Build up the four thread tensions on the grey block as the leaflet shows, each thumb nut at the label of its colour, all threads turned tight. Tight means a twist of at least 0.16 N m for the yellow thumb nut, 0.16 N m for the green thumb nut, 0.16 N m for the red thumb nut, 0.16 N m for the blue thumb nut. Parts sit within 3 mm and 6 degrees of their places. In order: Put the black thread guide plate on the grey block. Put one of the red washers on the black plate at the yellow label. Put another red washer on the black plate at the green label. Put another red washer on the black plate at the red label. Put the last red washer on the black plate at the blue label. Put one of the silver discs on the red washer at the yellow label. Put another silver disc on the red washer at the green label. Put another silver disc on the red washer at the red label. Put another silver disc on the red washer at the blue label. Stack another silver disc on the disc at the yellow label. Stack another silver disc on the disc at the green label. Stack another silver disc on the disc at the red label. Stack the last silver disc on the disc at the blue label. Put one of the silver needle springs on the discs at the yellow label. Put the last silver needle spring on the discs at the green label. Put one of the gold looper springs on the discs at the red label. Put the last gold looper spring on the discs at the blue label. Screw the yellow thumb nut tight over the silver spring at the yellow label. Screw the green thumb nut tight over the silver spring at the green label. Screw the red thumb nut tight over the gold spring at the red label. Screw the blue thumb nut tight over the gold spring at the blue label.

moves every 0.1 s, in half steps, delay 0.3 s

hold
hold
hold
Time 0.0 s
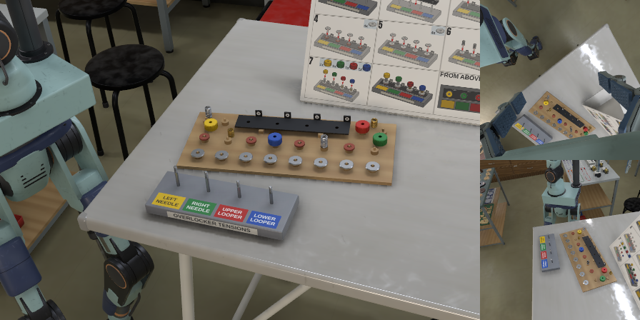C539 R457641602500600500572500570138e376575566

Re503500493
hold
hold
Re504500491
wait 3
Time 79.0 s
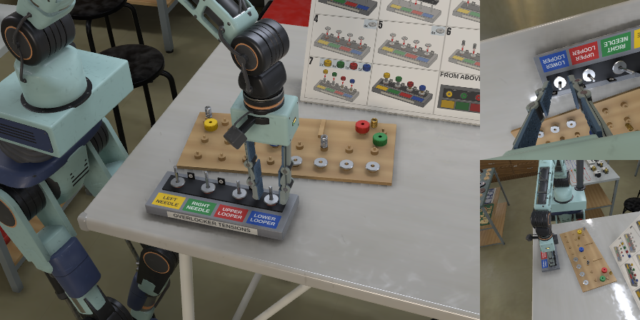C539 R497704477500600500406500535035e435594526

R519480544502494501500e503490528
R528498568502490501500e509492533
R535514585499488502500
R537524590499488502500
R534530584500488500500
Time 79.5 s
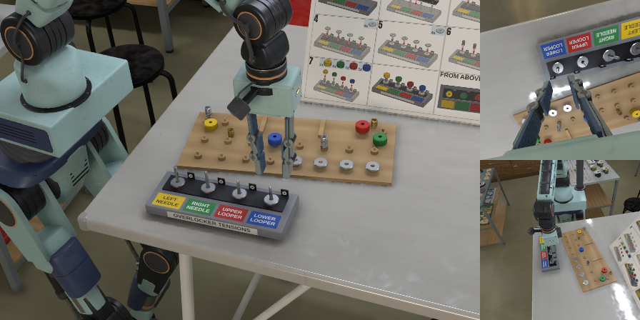C539 R500695484500600500405500532035e433591530

R528526564501492498500
R516518545500494500500
R511510525500496500500
R506504511
hold
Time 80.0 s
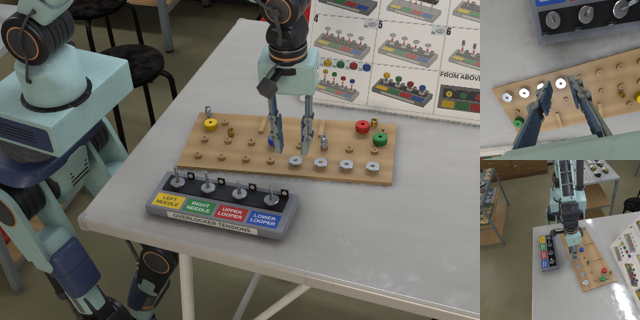C539 R508701505500600500403500523035e437591538

R499500502
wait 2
R500502500
R500516500
R500530500
R501534498
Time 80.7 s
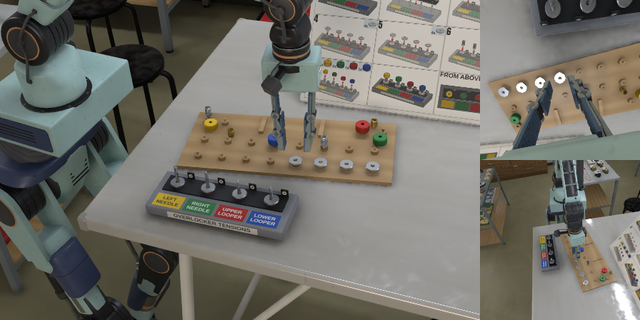C539 R509702508500600500402500521035e437591539

R498530499
R500520500
R500514500
R500508500
hold
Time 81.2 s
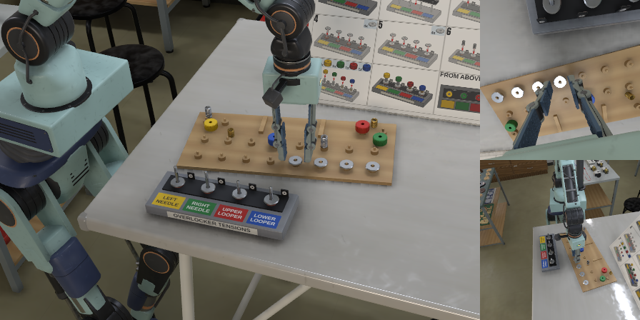C539 R509709508500600500402500521035e440593538

hold
R500500500500502500486
hold
hold
hold
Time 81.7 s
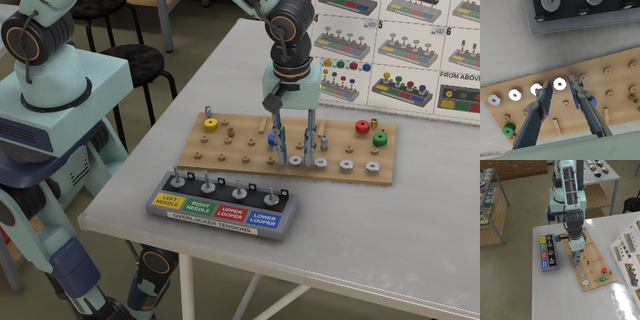C539 R509711508500600500402500521035e440594537

hold
R500500500500500500493
hold
hold
R500490500500500500504
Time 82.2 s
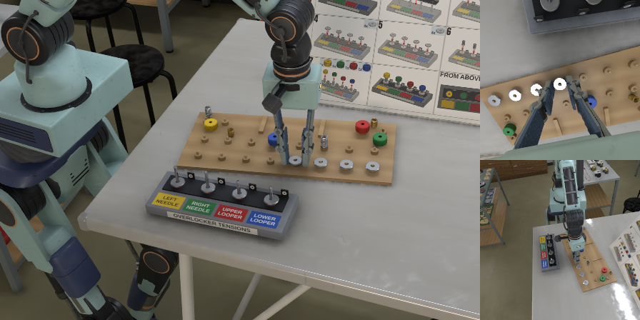C539 R509711508500600500402500522026e441594537

R500478500
R500468500
R498466499
R488460497
R475458493
R455460488500502500500
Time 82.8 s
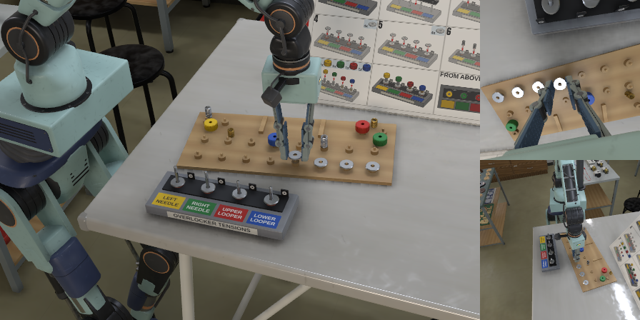C539 R509707508500600500402500522026e439592538

R437470484502506501500
R422480479502506501500
R414488475499506502500
R412494476499506502500
R412498476501506503500
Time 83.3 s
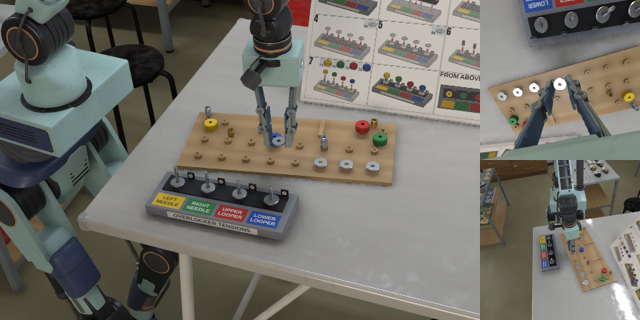C539 R500697505501600500403501524026e429586540

R410500476502506501500
R412502476500508500500
R415500478499508502500
R423500480
R440500483501504503500
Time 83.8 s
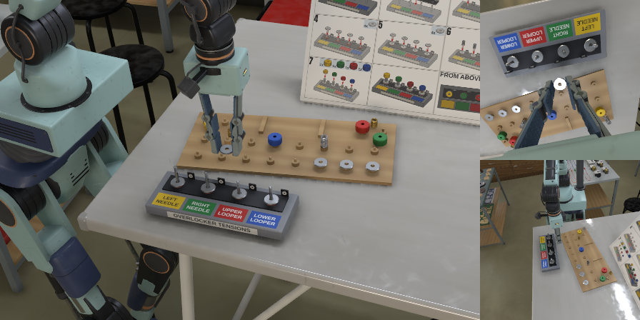C539 R476695499500600500404500529026e414579542

R451500486
R471500491500502500500
R486500496
R494500499
R498500499
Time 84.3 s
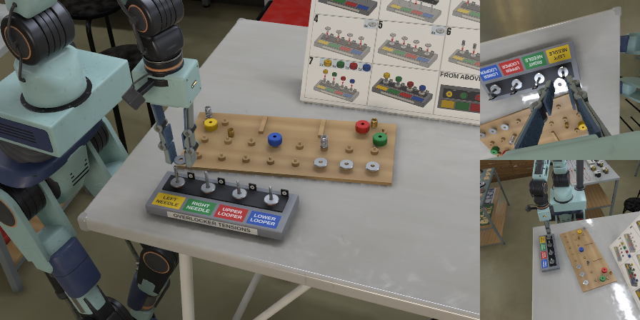C539 R457695494500600500406500534026e404576545

hold
hold
R500506500
R500512500
R500516500
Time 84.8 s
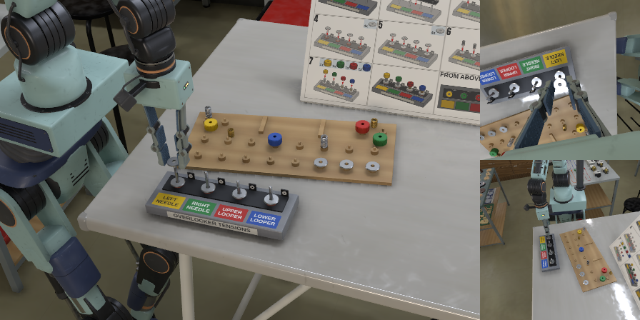C539 R455695493500600500406500534026e403576545

R500518500
R500526500
R500534500
R498532499
R498524499
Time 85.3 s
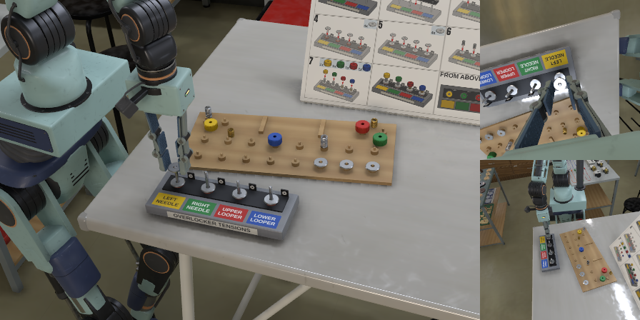C539 R455699493500600500406500535026e405576544

R500514500
R500508500
R500504500
hold
hold
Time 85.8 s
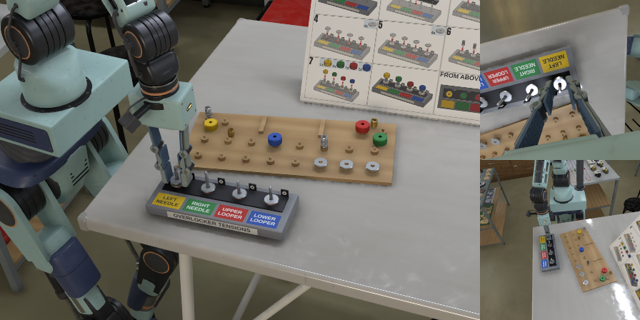C539 R454706493500600500406500534026e408578541

R500500500500500500510
R500500500500500500509
hold
hold
R500494500
R500482500
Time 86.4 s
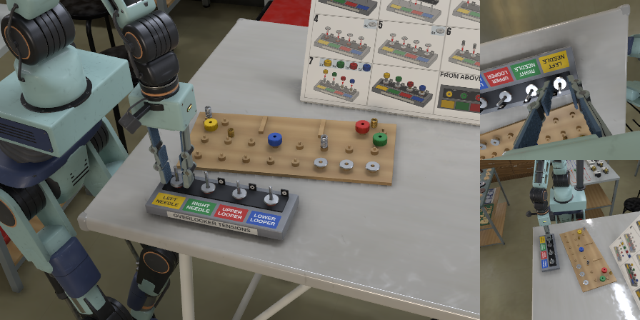C539 R454706493500600500406500534035e408578541

R500470500
R500460500
R503458499
R504464500
R518476504
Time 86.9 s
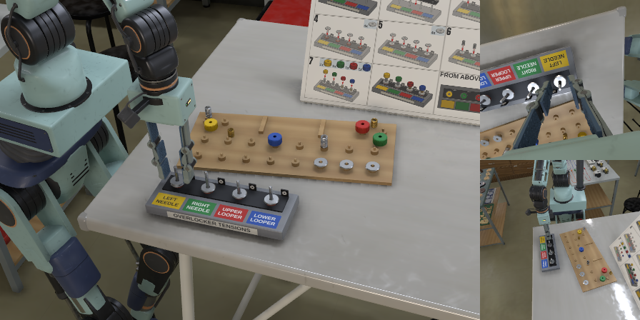C539 R454702493500600500406500534035e406577542

R536488508500498500500
R558496512499496502500
R579498515500496500500
R590500515500494500500
R598500517500494500500
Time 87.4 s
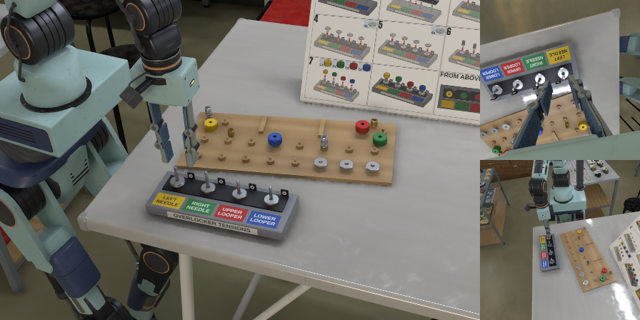C539 R458694494501600500406501534035e404576545

R602502519500494500500e565524488
R600506518501494498500
R599512520501494498500
R602518519501494498500
R597524519499494497500
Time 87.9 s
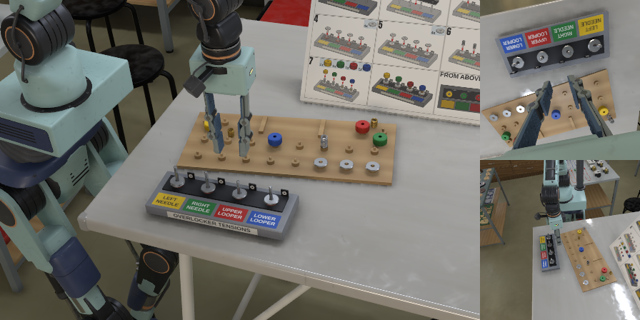C539 R483694498499600500404499529035e419581540

R591526518499494497500
R579522515
R562518509499498497500
R540512508499496497500
R524506505
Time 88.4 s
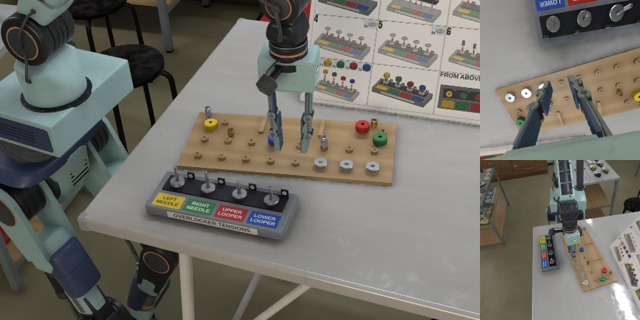C539 R510699503499600500403499524035e438592537

R513504501
hold
R502500501500500500500
hold
hold
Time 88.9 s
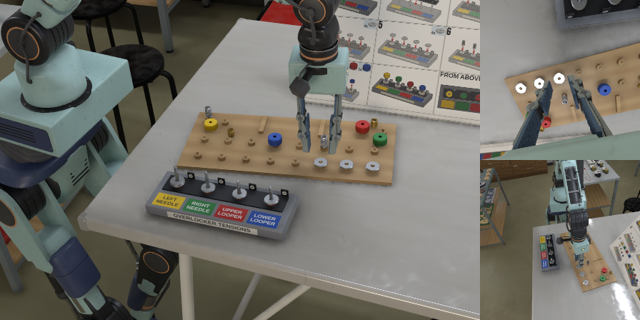C539 R521702505500600500402500522035e445598536

hold
R501514498
R501528498
R501534498
R500530500
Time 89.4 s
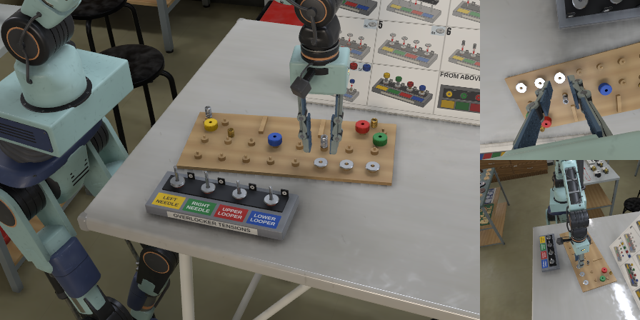C539 R521702505500600500402500522035e446598536

R500522500
R500514500
R500508500
hold
hold
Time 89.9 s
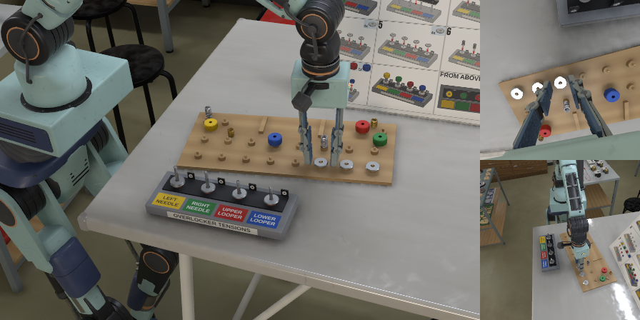C539 R521710505500600500402500522035e448601535

R500500500500500500486
hold
hold
hold
hold
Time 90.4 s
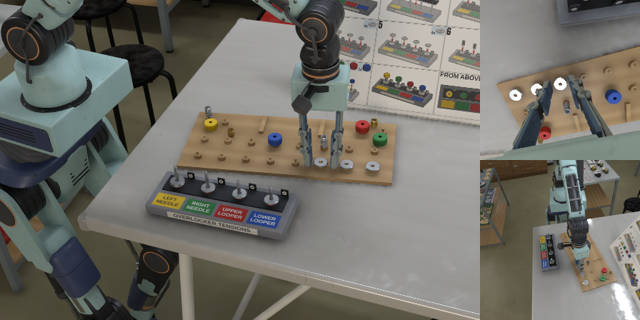C539 R521711505500600500402500522032e448601535

R500500500500500500493
R500500500500500500504
hold
hold
hold
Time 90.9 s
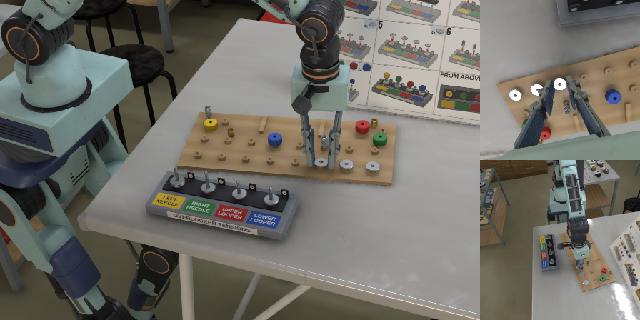C539 R521711505500600500402500522026e448601535

hold
R500490500
R500478500
R500468500
R498464499
R487458494500502500500
R469456490
R447460482500504500500
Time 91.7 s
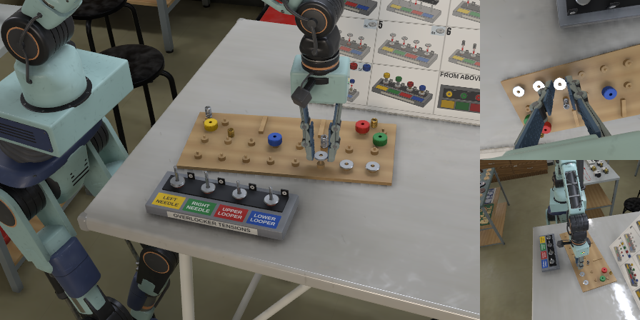C539 R521706505500600500402500522026e447600535

R425470476502506501500
R410480471502506501500
R399488466500508500500
R395494464499508502500
R397498465501508503500
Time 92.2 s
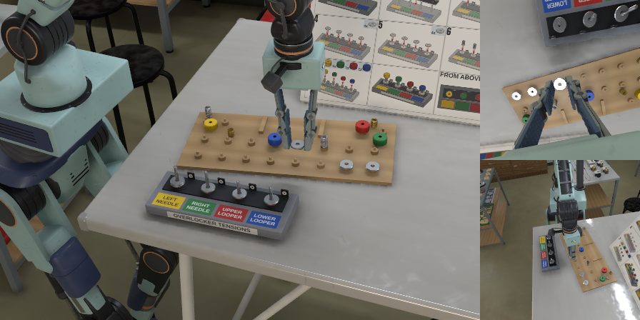C539 R508696501501600500403501525026e437591536

R403500468501508503500
R408500470501506503500
R427500477499504502500
R447500482499504502500
R468500489
